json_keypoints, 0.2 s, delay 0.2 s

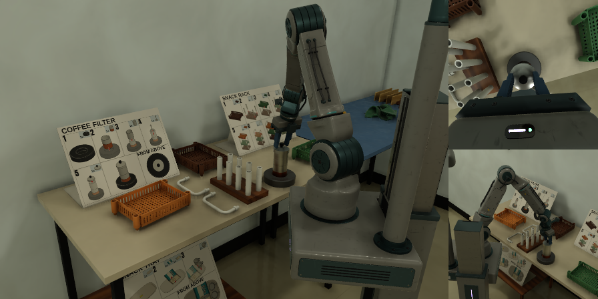R 197 -439 944, 14 -19 -97, -81 -58 0, 40. Base. Camera 239 986 1494, 12 -92 -38, -99 -14 1
{"arm": {"points": [180.6, -415.4, 1060.2, 221.9, -421.0, 943.7, 172.8, -456.1, 943.6]}, "base": [0.0, 0.0, 0.000]}

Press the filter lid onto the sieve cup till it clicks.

{"arm": {"points": [176.1, -407.8, 1104.2, 217.4, -413.3, 987.7, 168.4, -448.5, 987.6]}, "base": [0.2, 0.0, 0.000]}
